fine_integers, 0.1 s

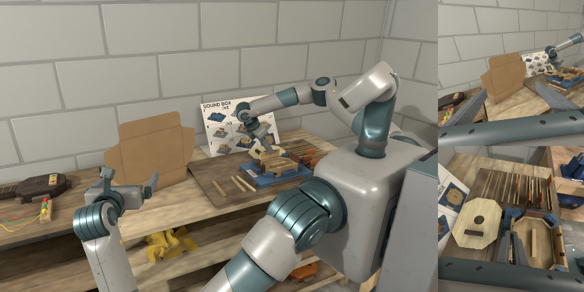R 658 -303 99, -14 -54 -83, -97 25 0, 7. L 511 435 288, 77 -61 -17, -62 -79 3, 128. Base. Camera -262 704 737, 72 -55 -41, -61 -79 -2
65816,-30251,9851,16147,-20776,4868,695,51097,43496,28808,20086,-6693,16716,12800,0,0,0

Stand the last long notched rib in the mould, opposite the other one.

65776,-30299,8776,16159,-20784,4864,0,51113,43471,28811,20093,-6707,16717,12800,-3,3,-2
